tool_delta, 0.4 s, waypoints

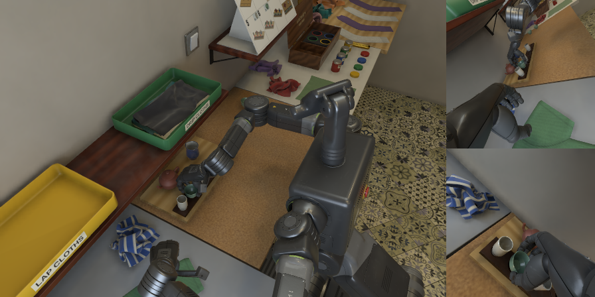R -122 985 731, -3 100 1, -94 -3 35, 42, tips 15 19 124, 21 75 125, 4 77 126, -13 70 121, -27 72 109. L -145 923 424, -1 99 10, 8 10 -99, 46, tips 15 -16 124, 21 -77 125, 4 -78 125, -13 -78 122, -28 -80 109. Base. Camera 1047, 0 72 70, 100 0 0

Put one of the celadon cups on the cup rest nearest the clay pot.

R500500507499499500485t500506499i500498500m501497499r500500500l500500500 L501500499500500499501t500500500i500500500m500500500r500500500l500500500 B500500500
